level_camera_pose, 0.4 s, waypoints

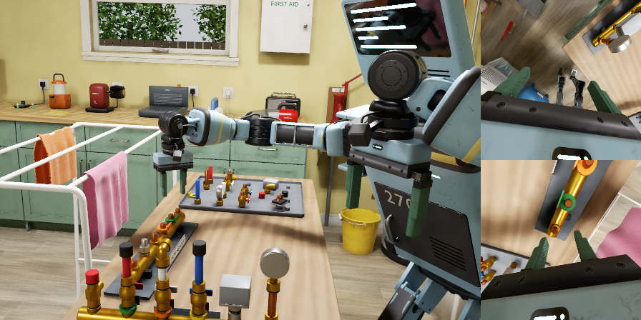R -191 422 1241, 0 100 1, -87 0 -49, 49. L 224 233 611, 0 100 0, -50 0 87, 110. Base. Camera 556, 1 25 97, 100 -4 0
R452606560500600501413500451049 L556558403500600500450500587110 B500500500

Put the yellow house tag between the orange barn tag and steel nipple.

R454603576500600501400500493049
